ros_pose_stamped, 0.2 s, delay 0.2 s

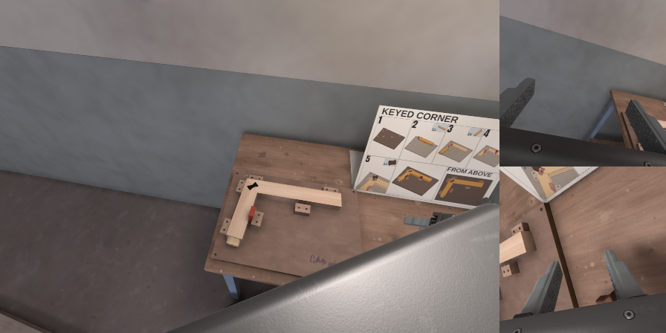R 203 -547 111, 56 14 -82, -51 -72 -47, 52. L 483 390 428, 77 -59 -25, -59 -80 9, 110. Base. Head -20 54. Camera 119 -25 742, 55 -20 -81, -33 -94 0
right_pose: {position: {x: 0.2029, y: -0.5472, z: 0.1110}, orientation: {x: -0.894, y: 0.333, z: -0.247, w: 0.169}}
right_gripper: {position: 0.0519}
left_pose: {position: {x: 0.4826, y: 0.3901, z: 0.4275}, orientation: {x: 0.759, y: -0.221, z: 0.569, w: 0.224}}
left_gripper: {position: 0.1100}
base: {forward: 0.0000, left: 0.0000, turn_left: 0.000}
head: {pan: -0.341, tilt: 0.944}

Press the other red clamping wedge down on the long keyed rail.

right_pose: {position: {x: 0.0933, y: -0.5865, z: 0.1071}, orientation: {x: -0.941, y: 0.167, z: -0.289, w: 0.048}}
left_pose: {position: {x: 0.4829, y: 0.3904, z: 0.4274}, orientation: {x: 0.760, y: -0.221, z: 0.569, w: 0.224}}
base: {forward: 0.0002, left: 0.0000, turn_left: 0.000}
